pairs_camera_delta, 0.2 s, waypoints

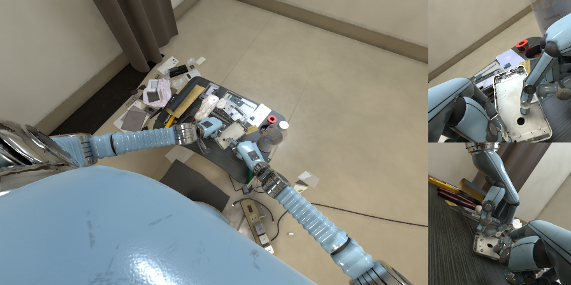R 100 41 669, -16 24 96, -35 -92 17, 0, tips 34 119 86, 27 154 134, 6 63 69, -9 58 62, -21 58 56. L 17 -32 687, 3 52 85, -63 68 -39, 0, tips 18 -75 127, 17 -99 127, 7 -68 81, -9 -63 72, -20 -60 62. Camera 925, 0 -36 -93

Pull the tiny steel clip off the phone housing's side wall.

R: position x=+2 y=-2 z=+10 rotation rx=-1.7 ry=+0.9 rz=-0.1 thumb thumb_x=+0 thumb_y=+0 thumb_z=+1 index index_x=+1 index_y=-1 index_z=+0 middle middle_x=+0 middle_y=+0 middle_z=+0 ring ring_x=+0 ring_y=+0 ring_z=+1 little little_x=+1 little_y=+0 little_z=+0 | L: position x=+1 y=+0 z=+0 rotation rx=-0.1 ry=+0.0 rz=+0.0 grip=+1 thumb thumb_x=-2 thumb_y=+0 thumb_z=+0 index index_x=-1 index_y=-4 index_z=+1 middle middle_x=-1 middle_y=-1 middle_z=+0 ring ring_x=+0 ring_y=+0 ring_z=-1 little little_x=+0 little_y=+0 little_z=+0
